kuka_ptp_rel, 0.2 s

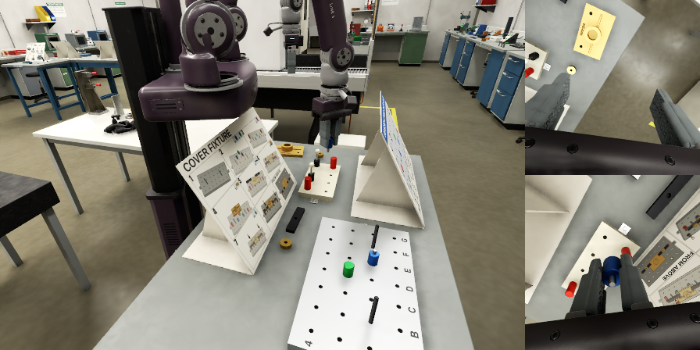R joints -16 10 59 94 2 17 -101, 349 -105 206, -1 1 -100, -91 -42 0, 21. L joints 33 7 16 132 0 26 -32, 278 332 334, -1 0 -100, -1 100 0, 94. Torso joints 925. Base. Camera 174 -839 521, -2 87 -49, 100 0 -4

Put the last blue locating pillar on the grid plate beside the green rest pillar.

R: PTP_REL {A1 8.72, A2 -0.44, A3 0.31, A4 1.20, A5 -0.20, A6 -1.10, A7 -8.52}
R: GRIP(0.0)
